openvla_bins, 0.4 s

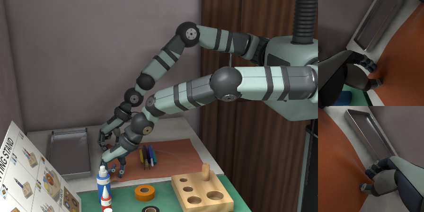R -175 149 1399, 2 93 36, -95 13 -28, 22, tips 13 22 105, 20 57 105, 6 56 105, -8 34 56. L -143 217 1216, 2 94 34, 100 -3 3, 24, tips 13 -20 105, 20 -57 105, 6 -57 105, -9 -34 55. Base. Camera 639, -2 -94 -35

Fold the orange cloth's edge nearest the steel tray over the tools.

128 128 128 128 128 128 22 128 132 128 128 123 128 128 123 128 128 128 128 128 128 128 128 128 128 30 128 124 128 128 132 128 128 133 128 128 128 128 128 128 128
